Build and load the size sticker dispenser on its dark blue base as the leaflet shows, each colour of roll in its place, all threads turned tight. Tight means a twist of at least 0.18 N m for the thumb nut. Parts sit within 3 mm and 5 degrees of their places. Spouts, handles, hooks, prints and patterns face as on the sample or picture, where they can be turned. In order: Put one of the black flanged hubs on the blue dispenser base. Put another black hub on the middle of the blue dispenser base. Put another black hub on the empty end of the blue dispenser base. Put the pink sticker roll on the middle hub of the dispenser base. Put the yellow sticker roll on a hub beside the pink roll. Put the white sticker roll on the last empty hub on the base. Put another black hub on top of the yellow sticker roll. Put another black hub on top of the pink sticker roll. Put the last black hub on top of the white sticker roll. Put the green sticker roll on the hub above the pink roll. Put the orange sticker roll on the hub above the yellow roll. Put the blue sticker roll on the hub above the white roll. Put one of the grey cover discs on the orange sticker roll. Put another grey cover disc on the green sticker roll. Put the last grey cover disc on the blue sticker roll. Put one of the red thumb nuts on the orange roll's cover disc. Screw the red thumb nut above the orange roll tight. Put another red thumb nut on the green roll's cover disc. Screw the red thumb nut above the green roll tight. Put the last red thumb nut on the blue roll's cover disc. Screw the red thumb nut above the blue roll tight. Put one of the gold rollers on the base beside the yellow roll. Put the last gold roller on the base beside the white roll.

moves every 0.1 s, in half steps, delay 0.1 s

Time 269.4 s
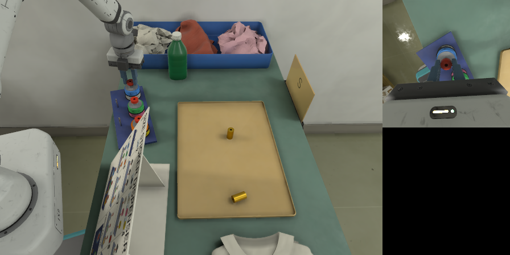C548 R445661449500600501597500474026e421534389

R498504496500622500500
R498504496499620502500
R498504496499620502500
R498504496499622502500
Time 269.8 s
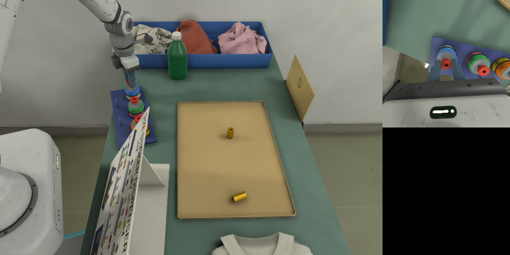C548 R445661448500600501546501411026e421534389

R498504496499622502500
R497504498499622502500
R497504498500622500500
R497504498500622500500
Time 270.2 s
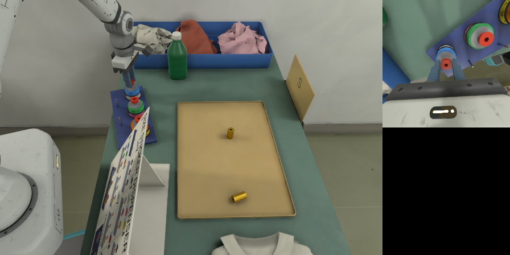C548 R445661448500600501465501406026e421534389

R497504498499622502500
R498504499499622502500
R498504499500622500500
R498504499500614500500
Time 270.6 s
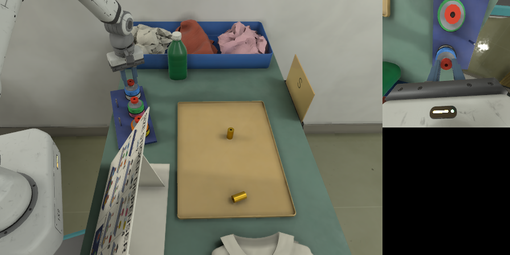C548 R445661448500600501407500463026e421534389

R498504499500574500500
R498504499500532500500
hold
hold
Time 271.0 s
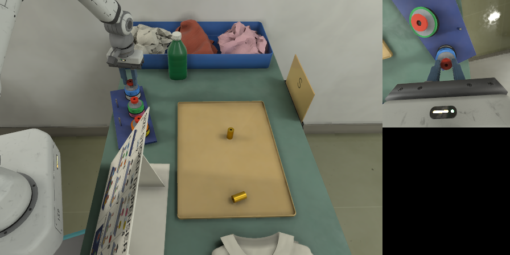C548 R445661448500600501401500515026e421534389

R498504499500500500511
hold
hold
hold
R500500500
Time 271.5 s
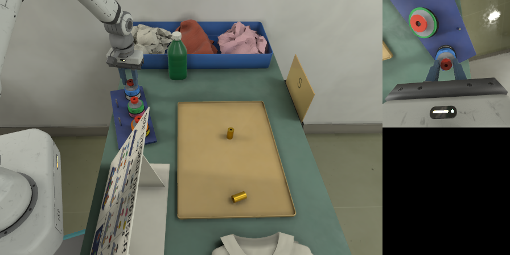C548 R445661448500600500401500517035e421534390

hold
R500498500500492500500
R500500500500454500500
R500500500500412500500
